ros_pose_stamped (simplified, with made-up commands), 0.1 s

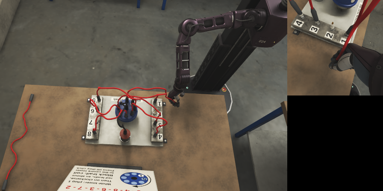R 399 -466 898, 38 49 -79, -10 -82 -56, 10, tips 9 29 106, 18 50 107, 3 52 109, -8 33 55, -18 33 50. Base. Camera 928 -756 2069, -44 7 -90, -1 100 8
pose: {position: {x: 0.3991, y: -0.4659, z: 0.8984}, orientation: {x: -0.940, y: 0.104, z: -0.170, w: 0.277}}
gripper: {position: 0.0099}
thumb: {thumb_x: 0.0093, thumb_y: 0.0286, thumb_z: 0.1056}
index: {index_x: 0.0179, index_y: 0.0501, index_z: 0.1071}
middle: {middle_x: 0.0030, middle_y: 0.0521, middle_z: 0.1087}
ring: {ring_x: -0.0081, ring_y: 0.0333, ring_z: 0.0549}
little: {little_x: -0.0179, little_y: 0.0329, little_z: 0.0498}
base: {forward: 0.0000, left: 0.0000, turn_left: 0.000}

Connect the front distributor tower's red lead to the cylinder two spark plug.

pose: {position: {x: 0.4060, y: -0.4693, z: 0.9323}, orientation: {x: -0.958, y: 0.052, z: -0.178, w: 0.219}}
gripper: {position: 0.0000}
thumb: {thumb_x: 0.0105, thumb_y: 0.0482, thumb_z: 0.0988}
index: {index_x: 0.0170, index_y: 0.0404, index_z: 0.1042}
middle: {middle_x: 0.0040, middle_y: 0.0395, middle_z: 0.1035}
little: {little_x: -0.0180, little_y: 0.0330, little_z: 0.0492}
base: {forward: 0.0000, left: 0.0002, turn_left: 0.000}
